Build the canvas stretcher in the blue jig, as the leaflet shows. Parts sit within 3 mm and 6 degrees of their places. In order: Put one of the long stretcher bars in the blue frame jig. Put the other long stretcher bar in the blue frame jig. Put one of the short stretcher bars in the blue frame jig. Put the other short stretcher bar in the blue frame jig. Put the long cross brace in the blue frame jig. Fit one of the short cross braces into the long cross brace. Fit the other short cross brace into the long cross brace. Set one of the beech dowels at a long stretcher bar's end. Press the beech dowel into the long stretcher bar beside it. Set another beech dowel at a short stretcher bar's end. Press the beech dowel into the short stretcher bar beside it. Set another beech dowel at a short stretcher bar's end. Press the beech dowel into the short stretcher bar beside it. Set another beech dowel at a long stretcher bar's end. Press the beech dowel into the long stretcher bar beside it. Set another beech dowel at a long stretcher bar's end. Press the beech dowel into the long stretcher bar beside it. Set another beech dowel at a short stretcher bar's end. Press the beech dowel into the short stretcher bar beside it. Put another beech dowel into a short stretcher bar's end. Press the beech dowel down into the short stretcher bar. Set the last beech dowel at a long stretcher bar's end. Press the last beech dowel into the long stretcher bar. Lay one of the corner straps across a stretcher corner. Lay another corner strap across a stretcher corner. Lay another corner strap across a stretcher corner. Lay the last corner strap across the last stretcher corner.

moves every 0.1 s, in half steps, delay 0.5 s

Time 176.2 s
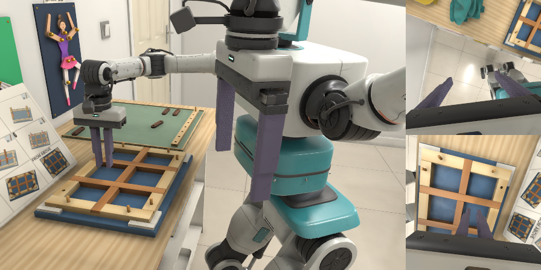C524 R436614450499600499401499512019e463556521 L517557350500600500472500596128e589499329

R541500604
R541500604
R539500604
R540500602
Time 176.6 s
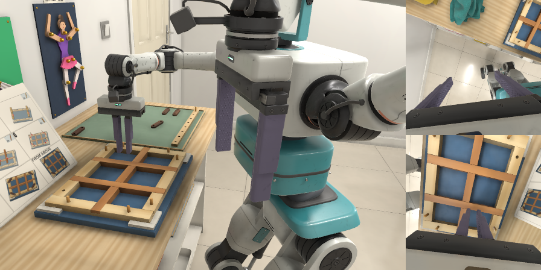C524 R445614473500600499401500512019e472556543 L517557350500600500472500596128e589499329

R542500602
R542500602
R542500602
R539500604
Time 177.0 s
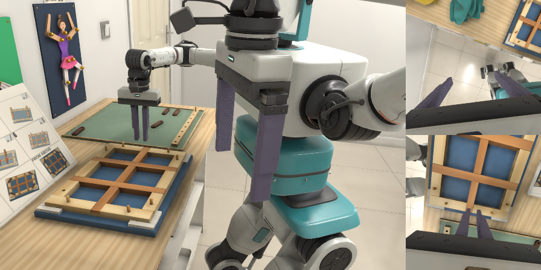C524 R455614499500600499401500512019e495552567 L517557350500600500472500596128e589499329

R539500604
R539500604e600478507
R541500604e597484500
R540500602e586484494
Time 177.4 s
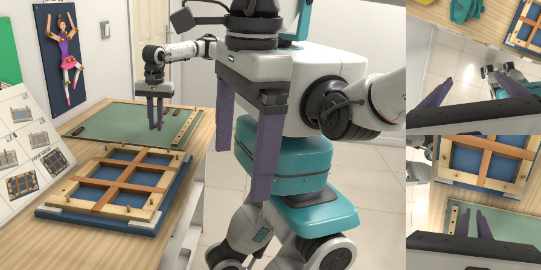C524 R464614521500600499401500512019e519546578 L517557350500600500472500596128e589499329

R542500602e579482489
R540500602e567488487
R539500604e555494487
R539500604
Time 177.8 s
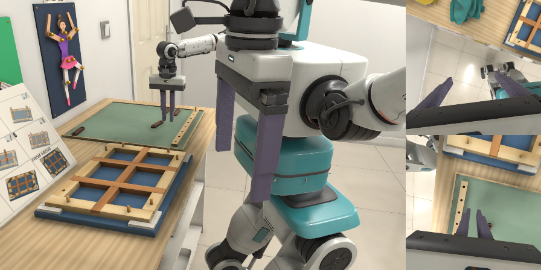C524 R473614544500600499401500512019e542540580 L517557350500600500472500596128e589499329

R542500602
R542500602
R540502602e521506493
R535506593
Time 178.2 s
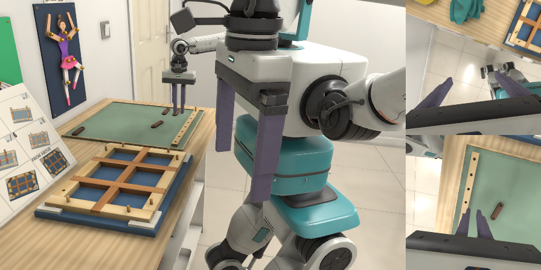C524 R481614564500600499401500512019e554538578 L517557350500600500472500596128e589499328

R530510578
R521518554
R511526530
R504518511
